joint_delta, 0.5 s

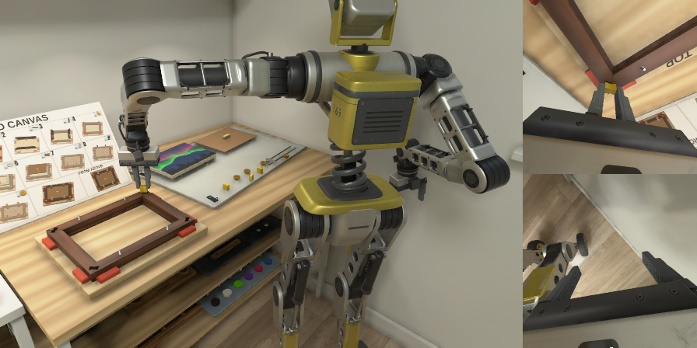R joints -52 12 5 135 0 -85 0, 113 -307 -16, -1 -20 -98, 11 -97 20, 110. L joints 75 106 -110 97 90 -56 -18, 216 573 75, -1 0 -100, 14 99 0, 19. Torso joints 485. Base. Camera -822 446 637, 86 -21 -46, -22 -98 4

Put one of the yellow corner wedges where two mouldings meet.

R501500499501498498500500 L494491489490504517498481 B500500500
